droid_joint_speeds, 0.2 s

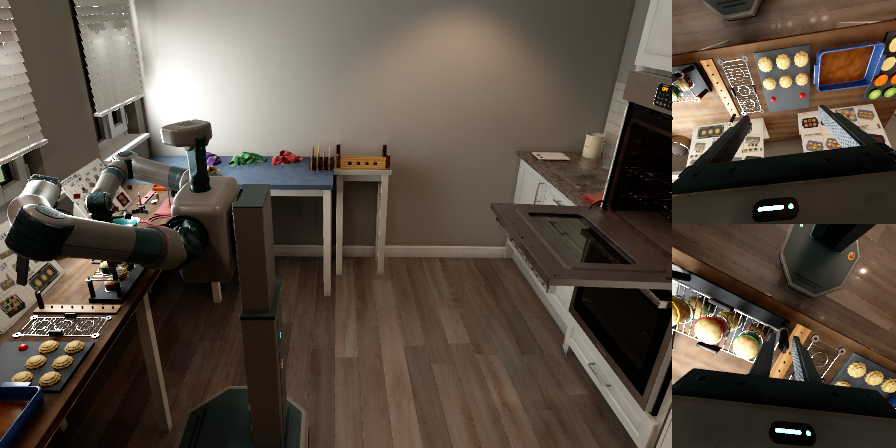R joints 97 29 -95 129 93 -85 83, 437 -80 157, 0 0 -100, -29 96 0, 30. L joints 146 55 -120 132 -74 77 -110, 479 272 356, 33 -1 -94, 1 100 -1, 126. Torso joints 747. Base. Camera -367 1487 1057, -1 -91 -42, -100 1 1

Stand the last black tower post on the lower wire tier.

[0.17, 0.00, 0.15, -0.09, 0.27, -0.10, -0.09, 0.77, 0.00, 0.00, 0.00, 0.00, 0.00, 0.00, 0.00, 0.01, 0.000, 0.000, 0.000, 0.00]
